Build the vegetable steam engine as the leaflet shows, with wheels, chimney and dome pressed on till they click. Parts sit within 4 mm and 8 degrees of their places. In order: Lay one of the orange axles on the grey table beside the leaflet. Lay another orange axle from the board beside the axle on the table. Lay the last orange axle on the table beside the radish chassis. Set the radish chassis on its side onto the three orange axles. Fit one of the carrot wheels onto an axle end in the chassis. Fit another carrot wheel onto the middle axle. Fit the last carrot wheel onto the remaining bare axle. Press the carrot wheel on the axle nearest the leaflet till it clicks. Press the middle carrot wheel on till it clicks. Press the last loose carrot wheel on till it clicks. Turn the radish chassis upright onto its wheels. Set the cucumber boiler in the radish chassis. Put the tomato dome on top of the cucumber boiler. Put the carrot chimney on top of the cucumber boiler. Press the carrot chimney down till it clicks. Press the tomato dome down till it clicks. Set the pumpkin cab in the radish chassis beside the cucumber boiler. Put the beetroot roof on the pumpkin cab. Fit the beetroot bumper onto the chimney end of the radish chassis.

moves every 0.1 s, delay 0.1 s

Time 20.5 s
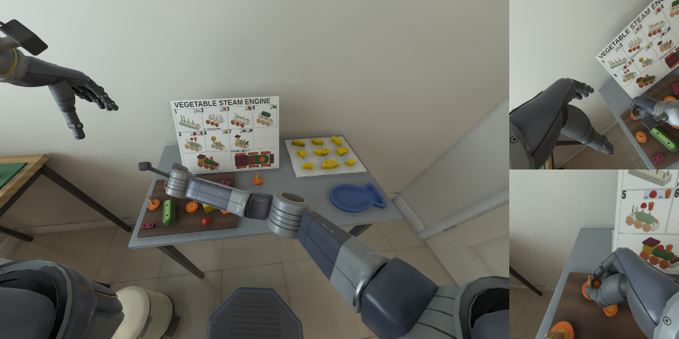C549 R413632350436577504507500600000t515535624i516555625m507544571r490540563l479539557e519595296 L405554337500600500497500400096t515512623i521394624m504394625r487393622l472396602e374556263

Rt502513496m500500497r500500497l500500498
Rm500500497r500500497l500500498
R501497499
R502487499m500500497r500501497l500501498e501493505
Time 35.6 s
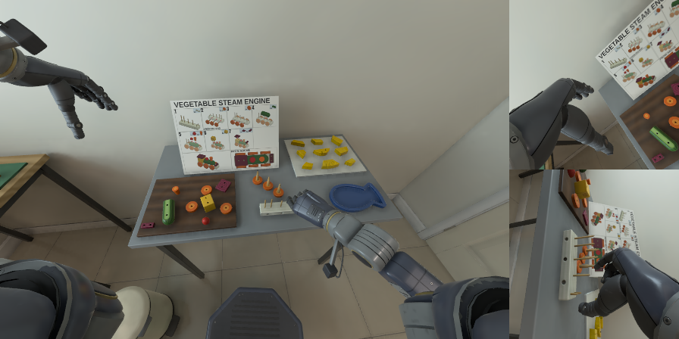C549 R537626319510568573409478534048t515503624i515590626m506543574r490541566l479539559e611597218 L405554337500600500497500400096t515512623i521394624m504394625r487393622l472396602e373556264

R501516500510493499500e501494492
R500509501505496500500e501498500
Re501499501
R500500499
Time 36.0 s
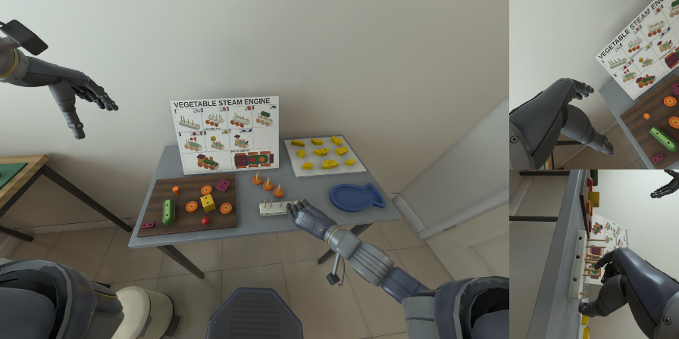C549 R537631319505557582406476522048t515503624i515590626m506543574r490541566l479539559e611596215 L405554337500600500497500400096t515512623i521394624m504394625r487393622l472396602e373556264

hold
R501501501t500504500i500498500
R501505508t500505500i500497500
R501510515500501501500i500497500
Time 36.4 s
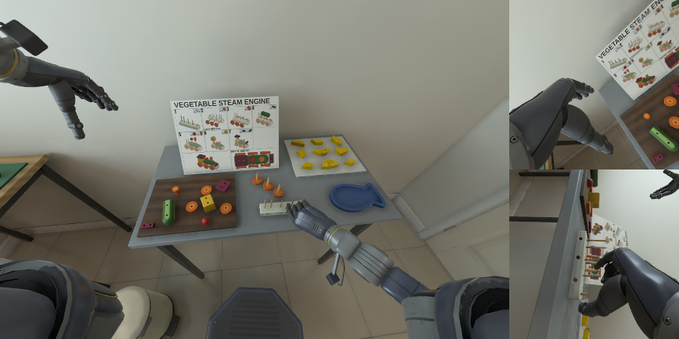C549 R537632320504557582406476522046t515505624i515589626m506543574r490541566l479539559e611597217 L405554337500600500497500400096t515512623i521394624m504394625r487393622l472396602e373556264

R501512516t500504500i500497500
R501509513t500504500i500497500
R501505506t500504500i500496500
R501501501t500504500
